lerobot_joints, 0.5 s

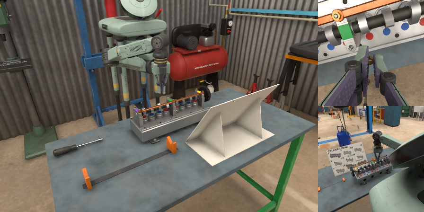R joints 71 110 -70 96 -67 107 -132, 672 -151 206, 0 -1 -100, -28 -96 1, 6. Torso joints 601. Base. Camera 1553 -669 652, -77 44 -47, 51 86 -3
{"j1.pos": 71.0, "j2.pos": 110.4, "j3.pos": -69.9, "j4.pos": 96.0, "j5.pos": -66.8, "j6.pos": 106.8, "j7.pos": -131.9, "grip.pos": 5, "t1.pos": 601.0, "forward.pos": 0.0, "left.pos": 0.0, "turn_left.pos": 0.0}

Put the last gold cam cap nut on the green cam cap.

{"j1.pos": 66.2, "j2.pos": 107.6, "j3.pos": -70.1, "j4.pos": 96.5, "j5.pos": -69.6, "j6.pos": 106.7, "j7.pos": -145.5, "grip.pos": 4, "t1.pos": 601.0, "forward.pos": 0.0, "left.pos": 0.0, "turn_left.pos": 0.0}
